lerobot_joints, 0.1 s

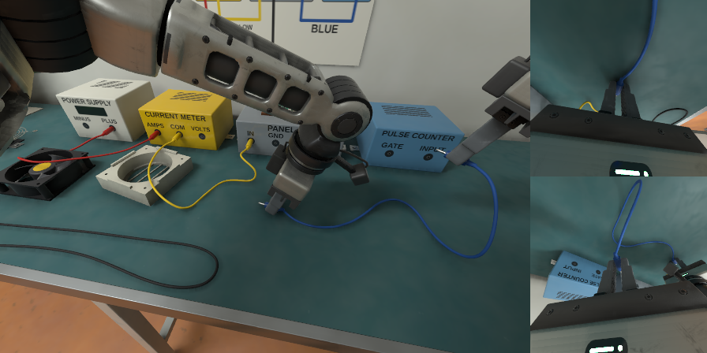R joints 113 64 -88 111 107 -90 5, 422 -242 142, 23 21 -95, -70 71 -1, 11. L joints 118 -1 -118 90 111 -85 153, 417 21 15, 10 36 -93, -96 28 0, 11. Torso joints 233. Base. Head 6 39. Camera 125 9 318, 77 8 -63, 10 -99 0
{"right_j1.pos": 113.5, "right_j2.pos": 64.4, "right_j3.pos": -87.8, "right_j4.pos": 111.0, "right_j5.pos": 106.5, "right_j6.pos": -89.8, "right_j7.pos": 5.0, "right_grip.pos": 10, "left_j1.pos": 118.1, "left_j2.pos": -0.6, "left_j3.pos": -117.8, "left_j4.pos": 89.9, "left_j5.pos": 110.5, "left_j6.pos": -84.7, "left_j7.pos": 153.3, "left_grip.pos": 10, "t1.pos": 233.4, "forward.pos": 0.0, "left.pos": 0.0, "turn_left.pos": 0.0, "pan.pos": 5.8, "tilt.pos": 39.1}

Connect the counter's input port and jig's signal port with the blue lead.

{"right_j1.pos": 113.6, "right_j2.pos": 64.6, "right_j3.pos": -87.6, "right_j4.pos": 110.8, "right_j5.pos": 106.9, "right_j6.pos": -89.8, "right_j7.pos": 5.3, "right_grip.pos": 0, "left_j1.pos": 118.5, "left_j2.pos": -0.4, "left_j3.pos": -117.4, "left_j4.pos": 89.9, "left_j5.pos": 110.8, "left_j6.pos": -85.2, "left_j7.pos": 153.1, "left_grip.pos": 0, "t1.pos": 233.5, "forward.pos": 0.0, "left.pos": 0.0, "turn_left.pos": 0.0, "pan.pos": 5.7, "tilt.pos": 39.1}
